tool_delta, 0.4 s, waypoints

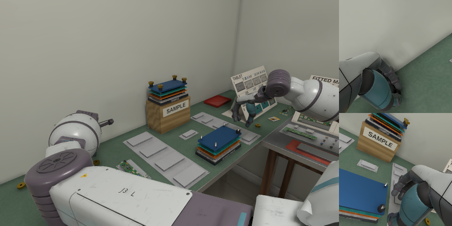R 340 470 861, -3 100 2, -45 -4 89, 44, tips 21 26 153, 33 90 154, 9 90 154. L -394 596 815, 1 100 0, 61 0 -79, 10, tips 21 -41 153, 34 -70 154, 9 -73 154. Base. Camera 1466, -1 44 90, 100 3 0

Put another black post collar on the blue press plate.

R414525523501499524501t500499500i500501500m500501500 L511512472500500499490t502483494i498508497m499508497 B500500500
